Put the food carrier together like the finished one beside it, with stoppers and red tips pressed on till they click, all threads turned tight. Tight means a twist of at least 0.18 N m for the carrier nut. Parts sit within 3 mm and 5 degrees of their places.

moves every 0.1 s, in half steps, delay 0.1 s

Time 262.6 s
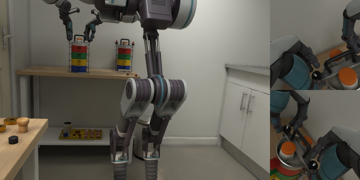C512 R410497688489599497430494572030t521533653i534583655m509584654e549447694 L374497680507600507526505404032t522468654i533416655m509416655e348406546

L500500500
hold
Rt500501500i500498500 Lt500498500i500502500m500502500
Rt500504500i500495500m500496500 Lt500494500i500506500m500505500
Ri500495500 Lm500505500
Rt500504500i500494500m500496500 Lt500494500i500506500m500505500
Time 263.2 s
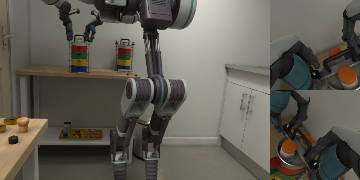C512 R410497688489599498430494572026t521534653i534580655m509582654e549447694 L374497681507600507526505404025t522465654i533419655m509419655e348406546

Rt500504500m500496500 Lt500497499i500502499m500501499
Rt500499500i500499499m500496500 Lt501486496i499506498m500505498
Rt500504499i499496499m500499500 Lt502476491i498511496m499510495
Rt502519494i498488496m500493497 Lt502473490i498513496m499512495
Rt504532488i497483494m500488494 Lt503473490i498514495m499513495
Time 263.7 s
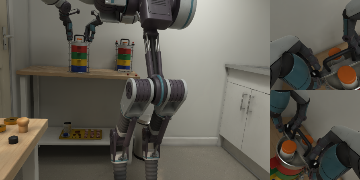C512 R410497688489599498430494572019t521538653i534577655m509577654e549447694 L374498680507600507526505404017t522460653i533423654m509422653e348406546

Rt503525492i498486496m500491496 Lt503472490i498515495
R500500500500502500500t503522493
R500498500500516500500 L500498502500508500500t503473490i498513496
R500498500500534500500t503520494i498487496m499493497 L500500502500520500500t502474491i498512496m500511495
R498498498500554500500t503518494i498488496 L500500502498532500500t502476492i498511497m500510496e497508497
R498498498500568498500t503517495i498489496m499494498 L500500502500542500500t501478493i498510497
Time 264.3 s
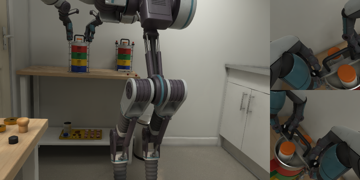C512 R411497688489599498439495579017t521539652i534577655m509576653e546447694 L374498681507600506519505402016t522460653i533424654m508423654e348406546

R498500498500574498500t503519494i498488496 L500500502500546500500t501479493m500509497e483552492
R498498498500574498500t504521494i498487496m500493497 L500500502500548500500t501480494i499509497m500508497e479572493
R498498498500576498500t504523493m500491497e413476476 L500500500500548498500t500481494i499508497
R498498500500580498500e403430466 L500500502500544498500t500482494m500507497
R498498500501576496500t504522493m500492497e408408461 L502500502500538500500
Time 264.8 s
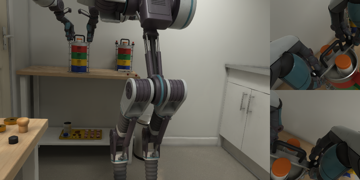C512 R410497688490599504505496600017t520538653i535576655m509576654e523440688 L374498681509600502476504403017t522461653i534424654m509423654e344419546

R498498500501564496500t504521494i497488496m500493497e426438465 L502500500500532500500
R500498500500544498500t504519494i497489496m500494497 L502500500500522498500t500481494
Rt504518494 L502500502500512498500t501479494i498508498m500508497
R502498500500506498500t504517495i498490497 Lt500481494
Rt505518495 Lt501479493i498509497m500509497
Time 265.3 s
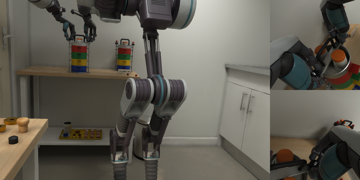C512 R410497688493599508544496590018t520538653i534576655m509576654e513433683 L373498681510599501457505410017t522461653i534424654m509423654e344422549

Rt504514496i499492497m499497498 Lt501478493
Lt501479493i499509497
Rt502508498i499495498m500498499 Lt500488497i499505499m500505498
Rt500501500i500499500m501499500 Lt500499500i500501500m500501500
Rt500499500i499500500m501500500 Lt500501500i500499500m500499500
Ri500501500m500501500
Rt500500499 L502500498t500500499i500499500m500498500
